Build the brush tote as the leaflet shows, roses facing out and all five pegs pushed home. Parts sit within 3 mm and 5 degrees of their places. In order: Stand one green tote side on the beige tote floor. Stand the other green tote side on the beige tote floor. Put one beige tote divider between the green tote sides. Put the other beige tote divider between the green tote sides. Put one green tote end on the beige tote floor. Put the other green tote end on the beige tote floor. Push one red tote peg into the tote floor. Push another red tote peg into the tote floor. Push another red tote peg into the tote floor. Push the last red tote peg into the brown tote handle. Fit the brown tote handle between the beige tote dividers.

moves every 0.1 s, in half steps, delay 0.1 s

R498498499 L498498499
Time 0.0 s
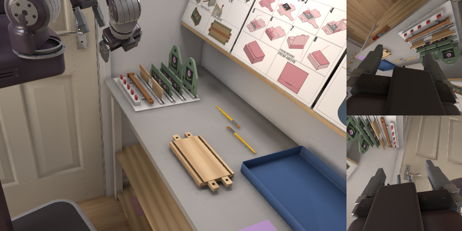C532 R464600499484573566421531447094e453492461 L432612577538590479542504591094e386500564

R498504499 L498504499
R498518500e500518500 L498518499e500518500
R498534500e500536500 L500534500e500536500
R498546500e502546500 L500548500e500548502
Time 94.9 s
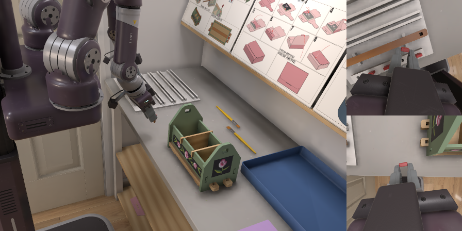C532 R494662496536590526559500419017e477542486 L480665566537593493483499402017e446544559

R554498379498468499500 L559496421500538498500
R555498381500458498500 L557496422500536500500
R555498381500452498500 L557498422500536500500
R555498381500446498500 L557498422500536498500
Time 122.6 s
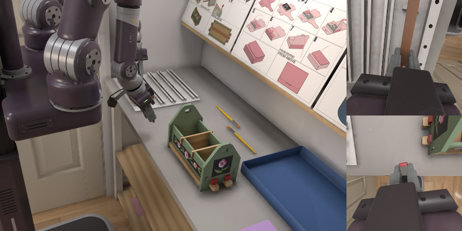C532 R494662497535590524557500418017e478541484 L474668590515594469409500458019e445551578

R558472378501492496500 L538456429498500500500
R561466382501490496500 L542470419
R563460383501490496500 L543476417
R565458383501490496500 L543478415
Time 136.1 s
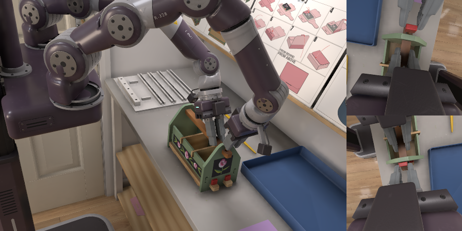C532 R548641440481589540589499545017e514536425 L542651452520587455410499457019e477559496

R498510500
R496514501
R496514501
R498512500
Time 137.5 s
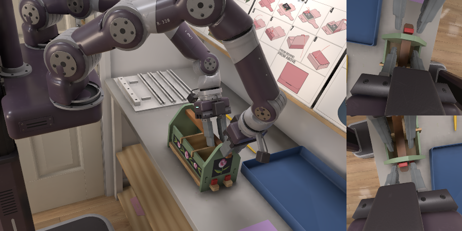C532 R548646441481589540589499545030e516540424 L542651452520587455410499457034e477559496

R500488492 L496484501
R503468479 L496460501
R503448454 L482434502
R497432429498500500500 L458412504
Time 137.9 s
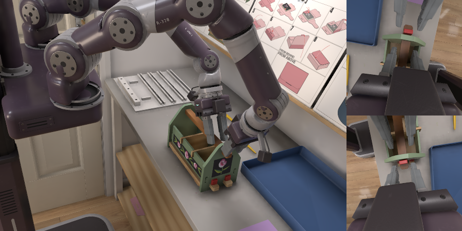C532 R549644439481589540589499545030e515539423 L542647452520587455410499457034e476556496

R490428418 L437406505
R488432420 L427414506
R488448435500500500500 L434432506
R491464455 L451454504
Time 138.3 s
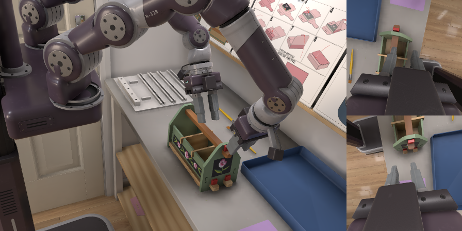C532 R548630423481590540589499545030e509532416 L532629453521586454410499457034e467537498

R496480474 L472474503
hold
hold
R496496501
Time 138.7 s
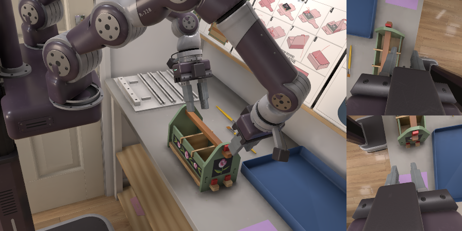C532 R547625416481589540589499545030e507531413 L525623454520587455410499457034e462529499

hold
hold
hold
hold
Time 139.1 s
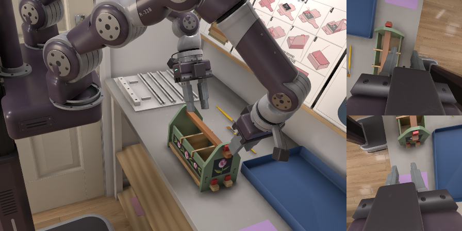C532 R547625416481590540589499545030e507531413 L525623454520587455410499457034e462529499

hold
hold
hold
hold
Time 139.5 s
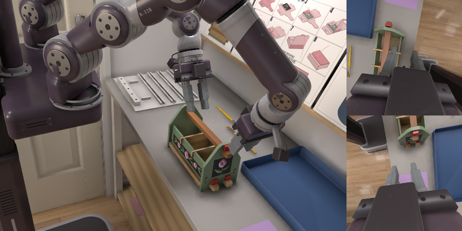C532 R547625416481590540589499545030e507531413 L525623454520587455410499457034e462529499

hold
hold
hold
hold
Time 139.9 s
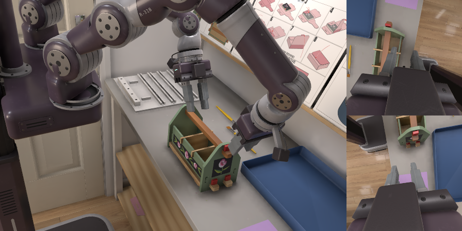C532 R547625416481590540589499545030e507531413 L525623454520587455410499457034e462529499

done
